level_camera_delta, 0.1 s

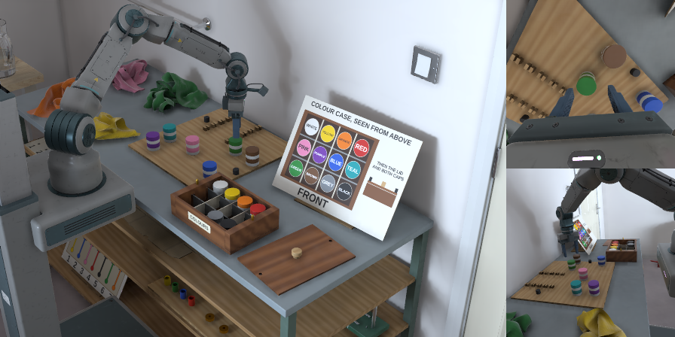R -51 1222 2214, 0 100 -1, -4 -1 -100, 62. Base. Camera 2108, 0 53 85, 100 0 0

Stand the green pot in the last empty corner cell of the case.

R500508511501501500500 B500500500
